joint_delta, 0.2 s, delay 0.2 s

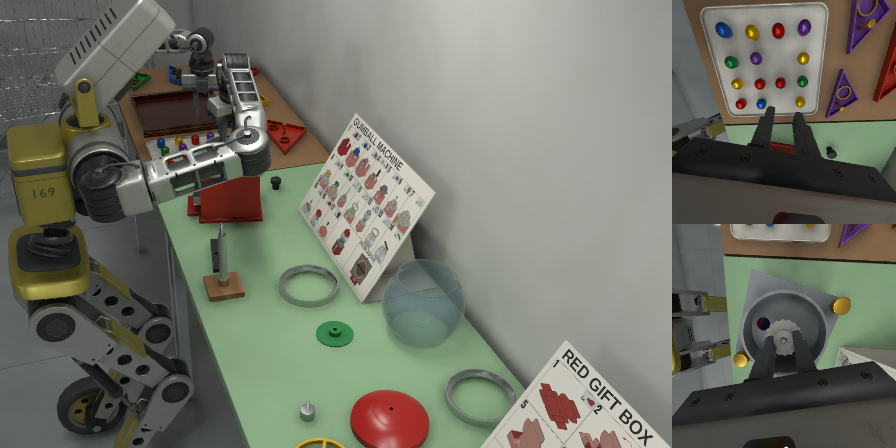R joints 100 4 -76 86 -77 94 -21, 378 91 203, -5 19 -98, 96 28 0, 24. L joints 122 76 -110 110 -78 98 -71, 379 363 157, 0 0 -100, 97 -26 0, 26. Torso joints 321. Base. Camera -31 -1518 1024, 34 77 -54, 92 -38 5

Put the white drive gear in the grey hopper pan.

R460515473535467460505490 B500500500
